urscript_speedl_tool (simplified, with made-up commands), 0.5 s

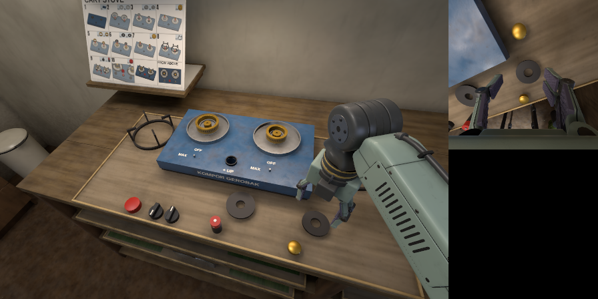R 181 466 236, 0 100 1, 75 1 -66, 77. Base. Camera 554, -6 74 67, 100 8 0

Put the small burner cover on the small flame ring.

speedl(in_tool([-0.012, 0.019, 0.056, 0.00, 0.00, 0.00]), a=5)
rq_move(92)
set_base([0.000, 0.000, 0.000])
